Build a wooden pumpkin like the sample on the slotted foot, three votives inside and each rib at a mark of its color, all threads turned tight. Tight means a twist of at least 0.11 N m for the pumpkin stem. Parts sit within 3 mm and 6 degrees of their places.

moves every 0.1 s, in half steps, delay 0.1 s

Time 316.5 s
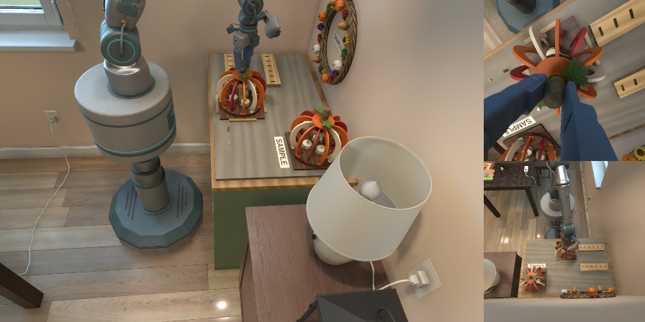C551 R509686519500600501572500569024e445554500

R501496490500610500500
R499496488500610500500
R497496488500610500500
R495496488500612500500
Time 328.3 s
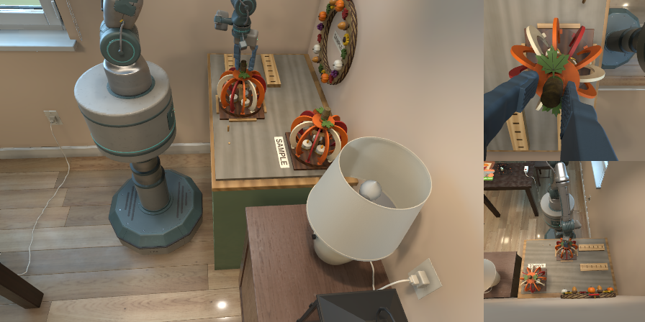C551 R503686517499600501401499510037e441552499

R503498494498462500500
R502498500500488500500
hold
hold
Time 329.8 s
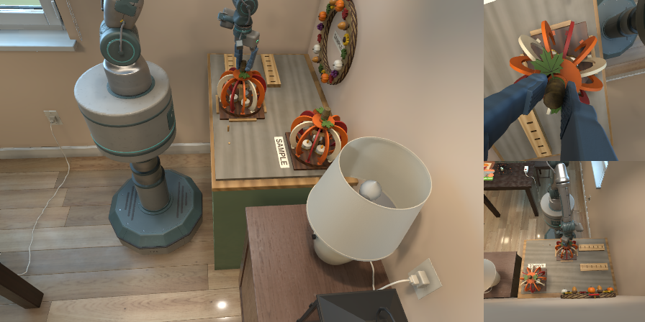C551 R504686518499600500415499552025e442553499

R509498505502610498500
R510498503502608498500
R510498499502606498500
R508498497502592498500
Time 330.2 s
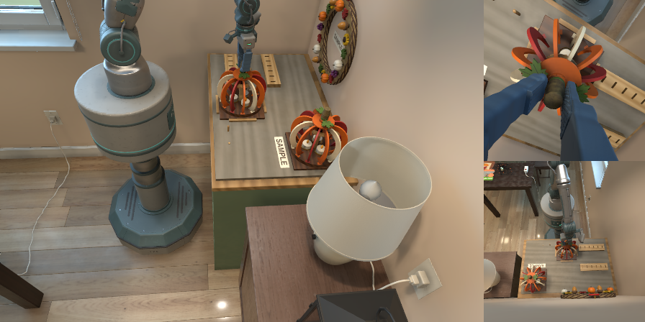C551 R506686520500600500480499598025e444553500

R506498497502572498500
R504498496500552500500
R502498496500540500500
R502498496500534500500
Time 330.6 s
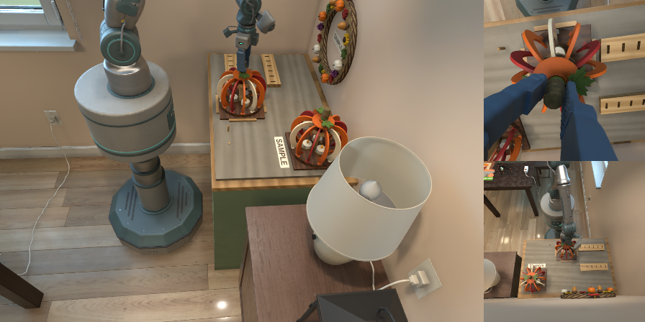C551 R508686520501600500535500594025e444554500

R500498496500532500500
R500498496500532500500
R500498496500532500500
R500498496500532498500
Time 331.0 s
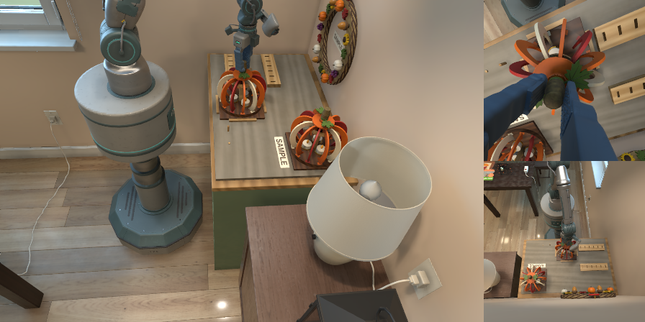C551 R509686519500600500558500582025e445554500

R500498496500530498500
R500498496502524500500
R498498496502516500500
R498498496500512500500
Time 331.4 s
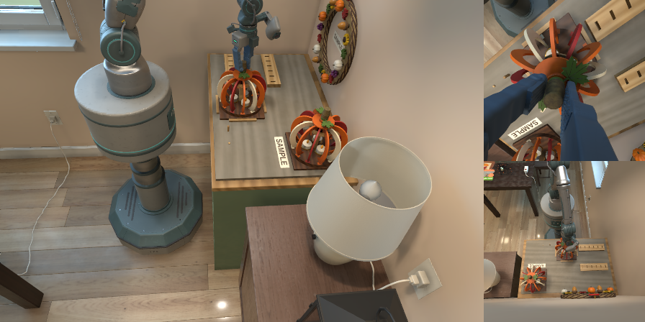C551 R509686519501600500574499568025e445554500

R498498496500510500500
R498498498500498500500
hold
hold
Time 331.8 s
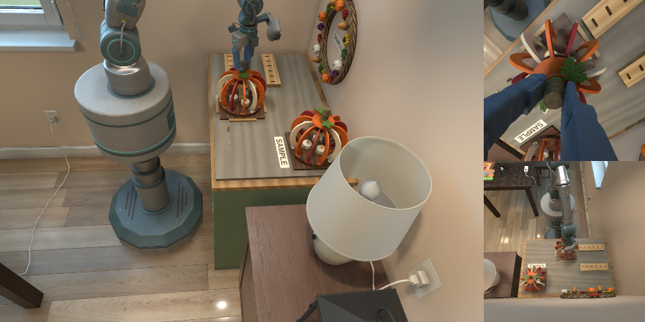C551 R509686519501600500577499564025e445554500

hold
hold
R498498498500504500500
R498498498500508500500
R500498498500512500500
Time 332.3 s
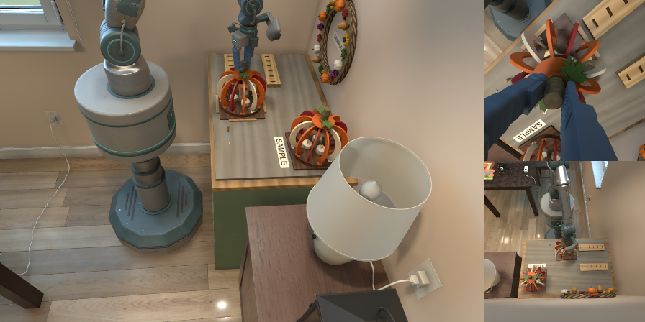C551 R509686519501600500577500563025e445554500

R500498496500512500500
R500498496500512498500
R498498496500512498500
hold
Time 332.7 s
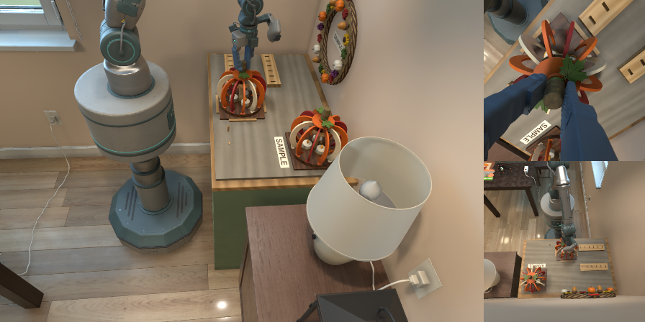C551 R510686519501600500582499557025e445554500

R498498498
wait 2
R498498498500504500500
R498498496500508500500
R498498496502510500500
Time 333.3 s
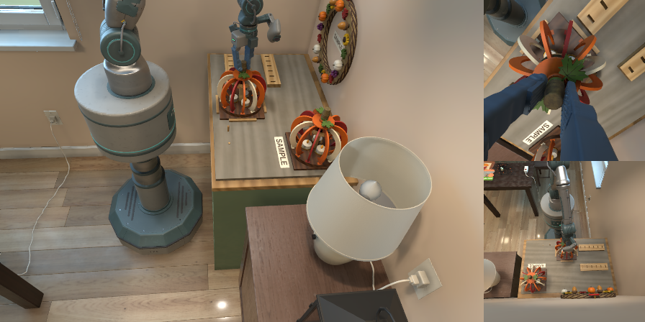C551 R510686519501600500584499555025e445554500

R498498496502510500500
hold
R498498498500504500500
hold
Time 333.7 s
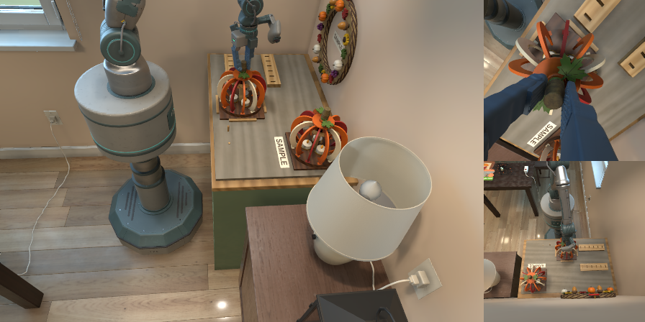C551 R510686518501600500587499550025e445554500

hold
R498498498500500500511
hold
hold
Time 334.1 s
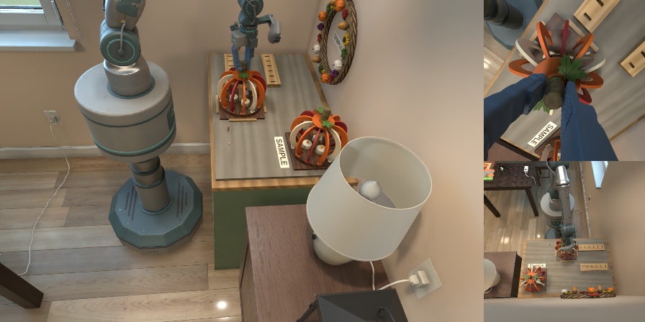C551 R510686518501600500587499549031e445554500

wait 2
R500496498
R500490500
R500470500
R500446500
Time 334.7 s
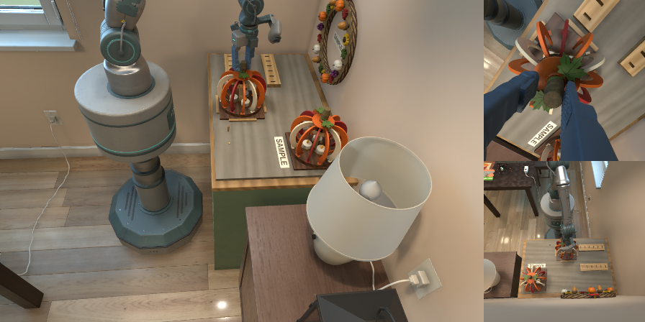C551 R510686518501600500587499549036e445554500

R498428500
R498420498
R495430486
R493448469500500500524
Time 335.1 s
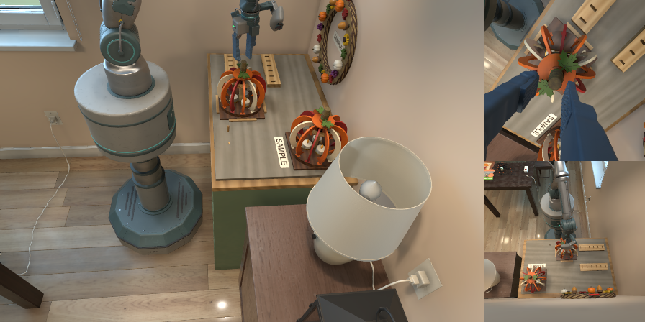C551 R510672519501600500587499549036e437550497

R488464437
R481472411
R478482400
R478494406
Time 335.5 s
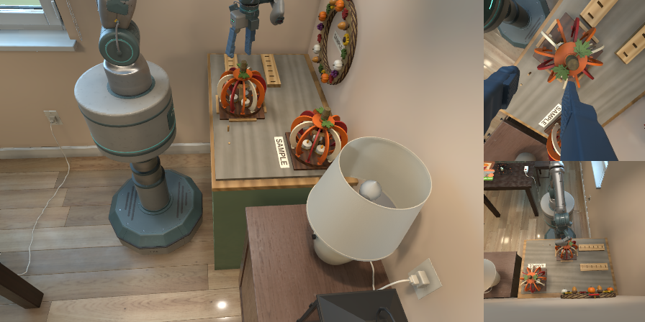C551 R508663507501600501587498549060e429547492

R485508427
R489514453
R494510479
R495504494
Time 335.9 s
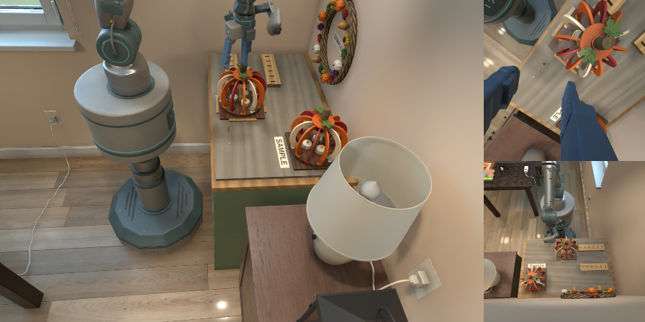C551 R505664491501600501587498549060e426547488

hold
R498498500498502500500
hold
hold
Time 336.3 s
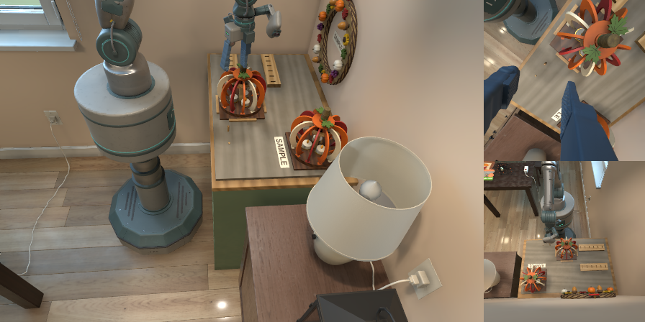C551 R505665490501600500587499549060e426547488

hold
hold
hold
R496498502
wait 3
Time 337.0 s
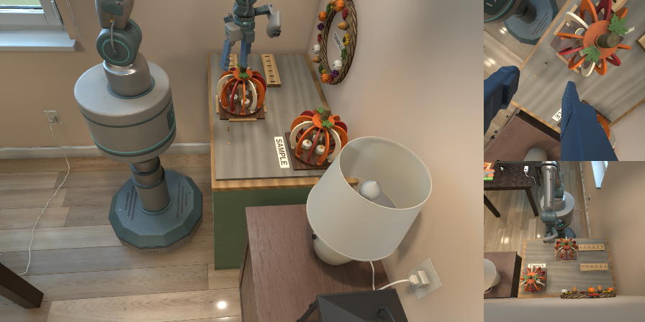C551 R505665490501600500587499549060e426547488

hold
hold
hold
hold
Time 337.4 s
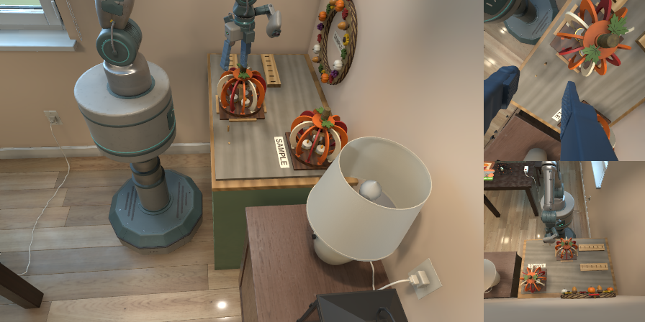C551 R505665490501600500587499549060e426547488

hold
hold
hold
hold
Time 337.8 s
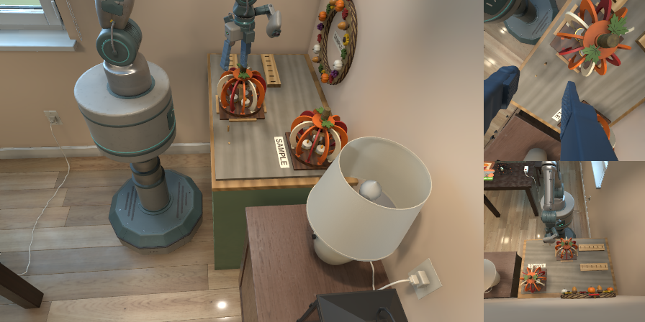C551 R505665490501600500587499549060e426547488

done
